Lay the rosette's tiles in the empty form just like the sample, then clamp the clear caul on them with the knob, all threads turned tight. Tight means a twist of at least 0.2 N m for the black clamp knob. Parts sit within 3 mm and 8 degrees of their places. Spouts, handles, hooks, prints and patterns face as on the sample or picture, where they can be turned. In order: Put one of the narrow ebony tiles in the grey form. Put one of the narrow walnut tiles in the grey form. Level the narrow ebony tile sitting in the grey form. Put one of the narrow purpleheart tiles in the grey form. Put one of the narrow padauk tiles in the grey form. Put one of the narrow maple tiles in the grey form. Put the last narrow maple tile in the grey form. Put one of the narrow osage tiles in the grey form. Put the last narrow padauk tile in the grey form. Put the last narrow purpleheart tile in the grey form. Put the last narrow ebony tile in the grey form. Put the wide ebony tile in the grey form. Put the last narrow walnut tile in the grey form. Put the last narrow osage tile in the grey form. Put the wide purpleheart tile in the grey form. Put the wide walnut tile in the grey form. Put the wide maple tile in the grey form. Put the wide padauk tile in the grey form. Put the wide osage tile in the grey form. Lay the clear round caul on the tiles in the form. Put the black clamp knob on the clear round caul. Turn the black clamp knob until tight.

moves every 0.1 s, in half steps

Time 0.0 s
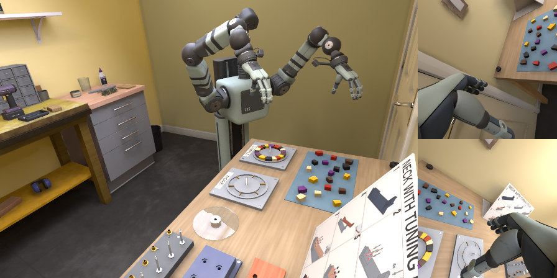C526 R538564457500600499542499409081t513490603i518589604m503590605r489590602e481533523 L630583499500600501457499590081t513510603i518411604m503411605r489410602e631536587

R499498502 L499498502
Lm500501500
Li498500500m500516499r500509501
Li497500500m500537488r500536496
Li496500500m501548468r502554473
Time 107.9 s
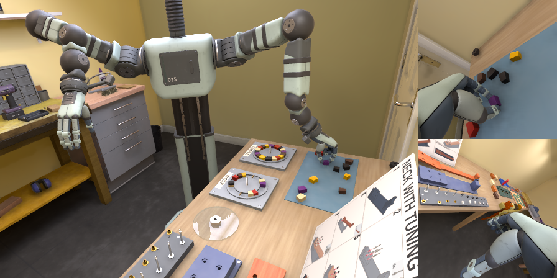C526 R412564402500600500500500400081t513490603i518589604m503590605r489590602e368494475 L597628452500600500400500508005t513472604i513446605m505464560r492466553e567512460

L499474502t501488496i502513496m500500497r500500498
L484458496498516499500m500500497r500500498
L459446489498544499500r500500498
L438442484500566500500m500500497r500500498
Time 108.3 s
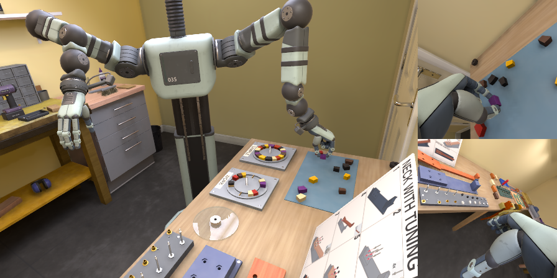C526 R412564402500600500500500400081t513490603i518589604m503590605r489590602e368494475 L591619450500600500404500528005t513472604i514446605m505464557r492466551e566504463

L427446479500578500500
L421456477500584500500m500500497r500500498
L420462475500586500500e527462559
L420466475500586500500e538474565
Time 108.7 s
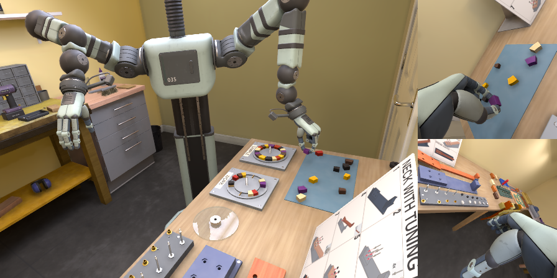C526 R412564402500600500500500400081t513490603i518589604m503590605r489590602e368494475 L575609444500600501437499578005t513472604i514446605m505464554r492466549e567493473

L418470474498584499500m500499499r500499499e538486559
L415474475500586500500
L413478475500586500500
L412482472500586500500
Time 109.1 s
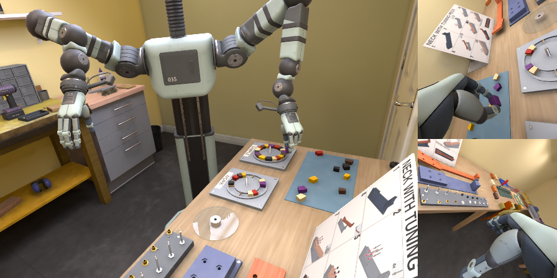C526 R412564402500600499500499400081t513490603i518589604m503590605r489590602e368494475 L557605439500600501494499600005t513472604i514446605m505463553r492465548e573491483

L412486472500586500500t502488496r499499499
L412492474500586500500
L412496474500584500500
L410502473500584500500
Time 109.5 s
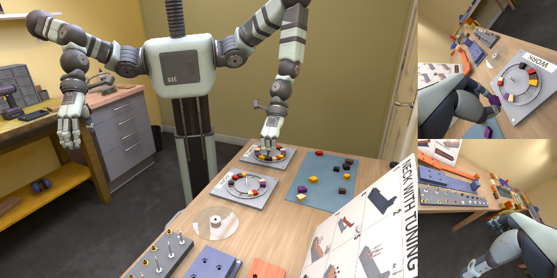C526 R412564402500600500500500400081t513490603i518589604m503590605r489590602e368494475 L538603432501600501554499584005t514472604i514446605m505463553r491464547e571492478

L410508473500584500500
L410520473500584500500
L410532473500580500500
L415546475499572502500
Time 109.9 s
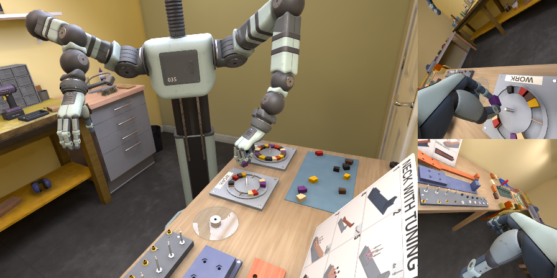C526 R412564402500600499500499400081t513490603i518589604m503590605r489590602e368494475 L519609425501600501592499538005t514472604i514446605m505463553r491464547e560497463

L427558479499562502500
L446558484500542500500
L467546492
L484528498
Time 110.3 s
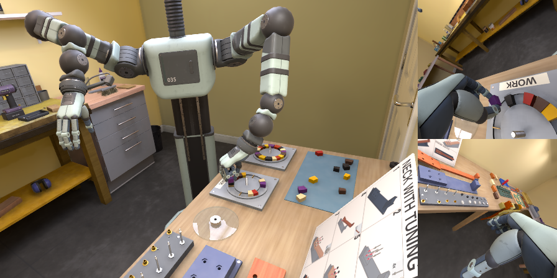C526 R412564402500600500500500400081t513490603i518589604m503590605r489590602e368494475 L508620422501600501599499514005t514472604i514446605m505463553r491464547e550509451

L495510502497500501500
L501502503
hold
hold
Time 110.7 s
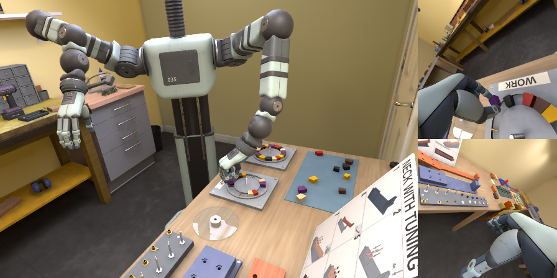C526 R412564402500600499500499400081t513490603i518589604m503590605r489590602e368494475 L508621422501600500599499514005t514472604i514446605m505463553r491464547e549511450

hold
hold
L504498501
hold
hold
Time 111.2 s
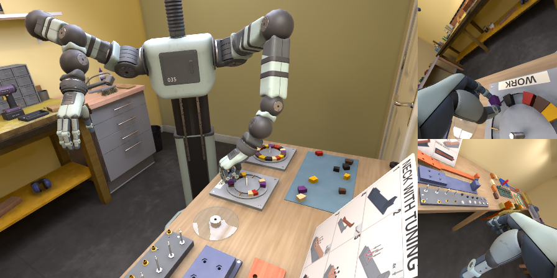C526 R412564402500600500500500400081t513490603i518589604m503590605r489590602e368494475 L509621422501600500599499514005t514472604i514446605m505463553r491464547e549511451

hold
L502508501499496508500
L506518502496494516500
L509520503496496518500
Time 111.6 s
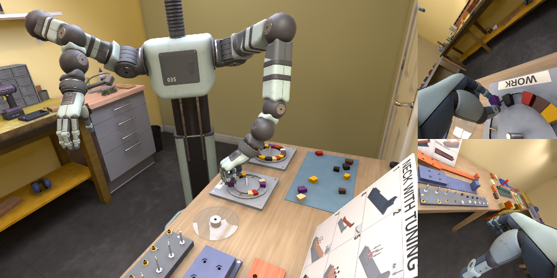C526 R412564402500600500500500400081t513490603i518589604m503590605r489590602e368494475 L509623422495600499599505516005t514472604i514446605m505463553r491464547e552514451

L509514503496500516500
L507508505498500510500
L507504505499500502500
L500502504502500490500
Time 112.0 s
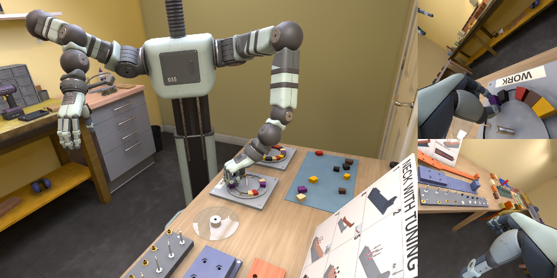C526 R412564402500600500500500400081t513490603i518589604m503590605r489590602e368494475 L510625422488599497598512517005t514472604i514446605m505463553r491464547e556519452

L496504505503500480500
L494504504502500482500
L496504505502500488500
L499504504500500494500
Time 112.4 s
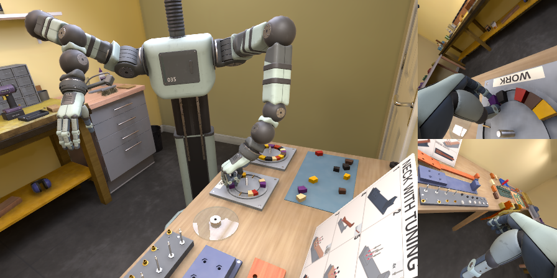C526 R412564402500600499500499400081t513490603i518589604m503590605r489590602e368494475 L510625423500600499599501517005t514472604i514446605m505463553r491464547e551515450

hold
hold
hold
L504496501498500516500
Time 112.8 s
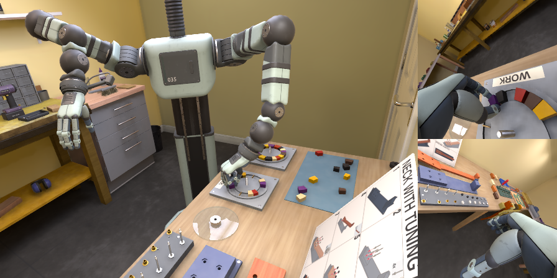C526 R412564402500600500500500400081t513490603i518589604m503590605r489590602e368494475 L509625422501600499599500517005t514472604i514446605m505463553r491464547e550515450

L506490500495498532500
L506494500495498526500
L504502501
L503502503499500502500
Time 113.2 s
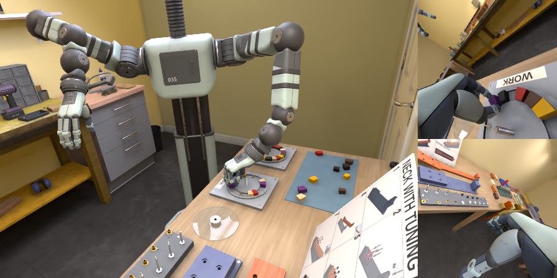C526 R412563402500600499500499400081t513490603i518589604m503590605r489590602e368494475 L510625422485599496597515517005t514472604i514446605m505463553r491464547e557520452

L504502506
L500502504502500490500
L496506505503500480500
L496506505503500480500
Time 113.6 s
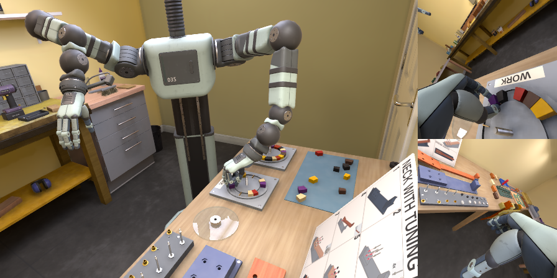C526 R412564402500600499500499400081t513490603i518589604m503590605r489590602e368494475 L510626423492600497598508517005t514472604i514446605m505463553r491464547e555518451

L499502504500500487500
L500502504500500494500
Lt502489497
hold
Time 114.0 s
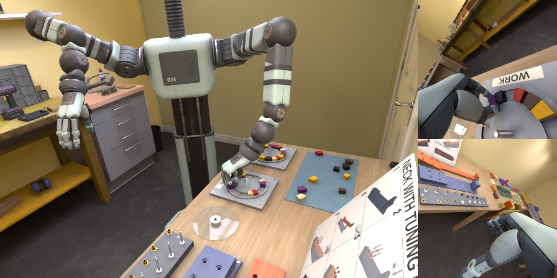C526 R412564402500600500500500400081t513490603i518589604m503590605r489590602e368494475 L510626423498600498598502517005t514471604i514446605m505463553r491464547e552516450

hold
L501498503
hold
L501500503
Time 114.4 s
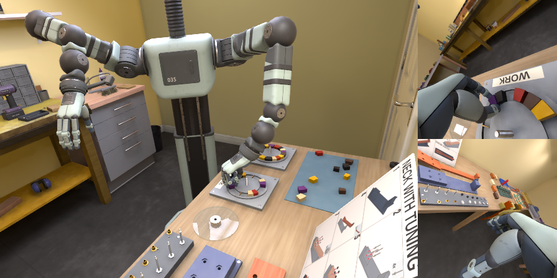C526 R412564402500600500500500400081t513490603i518589604m503590605r489590602e368494475 L510626423498600498598502517005t514472604i514446605m505463553r491464547e551515450

hold
L501498503
hold
hold
hold
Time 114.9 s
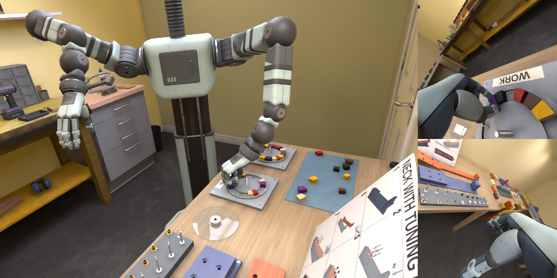C526 R412564402500600500500500400081t513490603i518589604m503590605r489590602e368494475 L510626423498600498598502517005t514472604i514446605m505463553r491464547e551515450

Lt502492498i501510497
Lt500498499i500503499
Lt500501500i500499500
hold
Lt500501500i500499500
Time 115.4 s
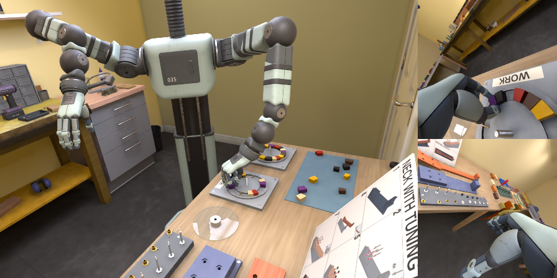C526 R412564402500600499500499400081t513490603i518589604m503590605r489590602e368494475 L510626423498600498598502517007t514473604i513444605m505463553r491464547e551515450

Lt500501500
Lt500503500i500497500
Lt500504500i500496500
hold
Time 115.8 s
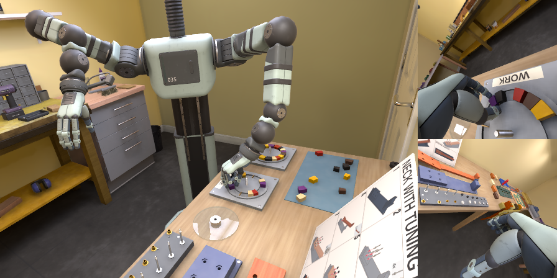C526 R412564402500600500500500400081t513490603i518589604m503590605r489590602e368494475 L510626423498600498598502517011t513475604i513441605m505463553r491464547e552515450

Li501500500
Li500502500
Li500502500
L501494503t500503500m500501503r500501503
L503480503m500501504r500501504
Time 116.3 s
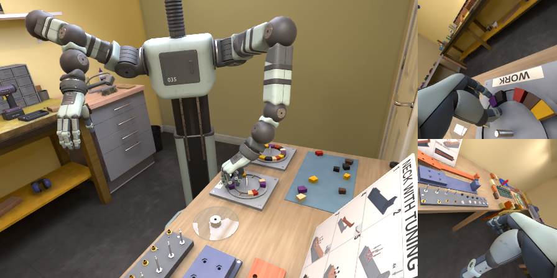C526 R412564402500600500500500400081t513490603i518589604m503590605r489590602e368494475 L510625423498600498598502517013t513478604i513441605m505463554r491464547e552515450

L509464505500496500500i500499500m500501506r500501504
L528442510500476500500t499502500i499499500m500500505r500501504
L551430512500456500500m500500505r501501504
L571434515500438500500r501501504
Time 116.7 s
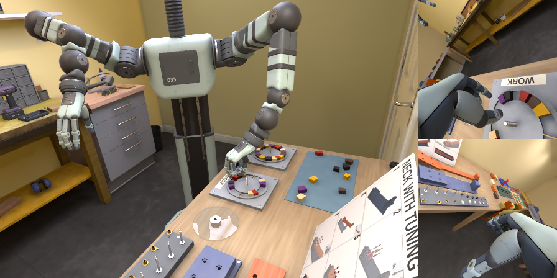C526 R412564402500600500500500400081t513490603i518589604m503590605r489590602e368494475 L515615424498600498594502533016t513480604i513441605m505464560r491466553e557505457

L587450517502426501500
L596464518502418501500
L599478520502416501500
L599488520502418501500
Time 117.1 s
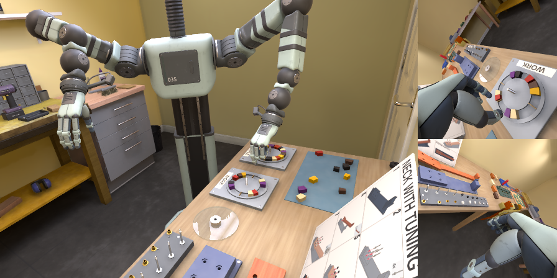C526 R412563402500600499500499400081t513490603i518589604m503590605r489590602e368494475 L535606428499600498560502580016t513481604i513440605m505464562r492466555e570496472

L599496520503420499500
L599502520501420498500
L602506518500420500500
L602510518500420500500
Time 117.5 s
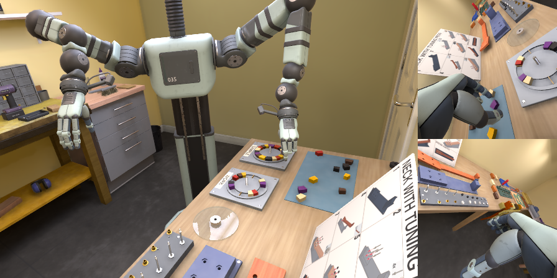C526 R412564402500600500500500400081t513490603i518589604m503590605r489590602e368494475 L556607432500600499505501600016t513481604i513440605m505464562r492466555e575494480

L599516520502422501500
L599520520502424501500e499510487
L597524519500424500500e499516480
L596528518500426500500e497524473
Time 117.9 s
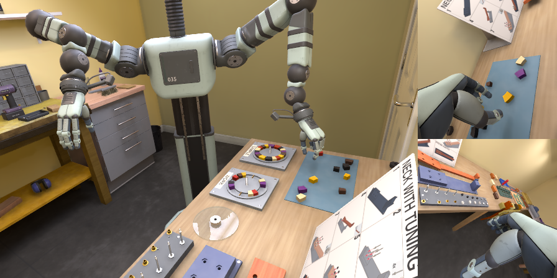C526 R412564402500600500500500400081t513490603i518589604m503590605r489590602e368494475 L578611436500600500451500587016t513481604i513440605m505464562r492466555e575496479

L596532518500428500500e498532470
L591538519499432502500e504542472
L581540517499440502500e509548476
L559534513500464500500e512540485
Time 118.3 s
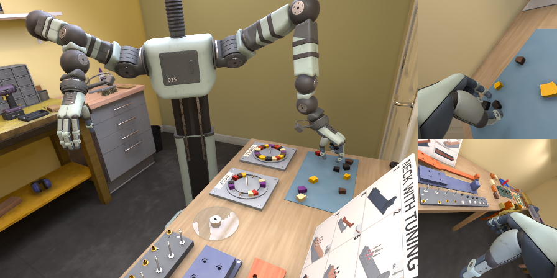C526 R412564402500600500500500400081t513490603i518589604m503590605r489590602e368494475 L595618439500600500418500558016t513481604i513440605m505464562r492466555e576504474

L537522509500484500500
L515510506
L503502503
hold
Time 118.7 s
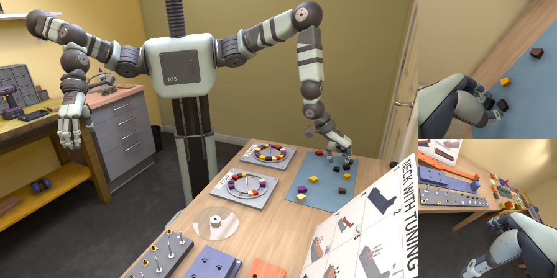C526 R412564402500600499500499400081t513490603i518589604m503590605r489590602e368494475 L602622440500600500412500547016t513481604i513440605m505464562r492466555e578507474

hold
hold
hold
hold
L497498503
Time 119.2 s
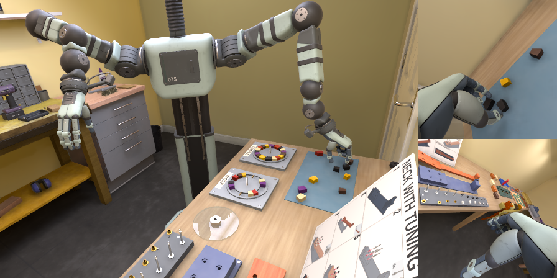C526 R412564402500600500500500400081t513490603i518589604m503590605r489590602e368494475 L602622440500600500412500548016t513481604i513440605m505464562r492466555e578507474

hold
L497498501
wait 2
L499502502
L499510502500502500500
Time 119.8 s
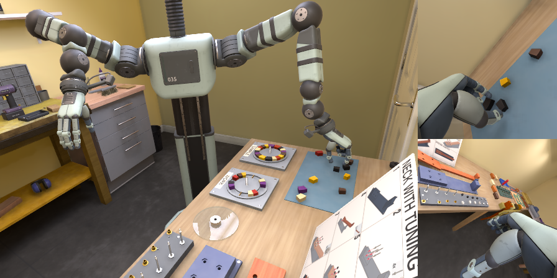C526 R412564402500600500500500400081t513490603i518589604m503590605r489590602e368494475 L602622440500600500412500548016t513481604i513440605m505464562r492466555e578508473

L499518504
L500522504
L499520502
L500512500
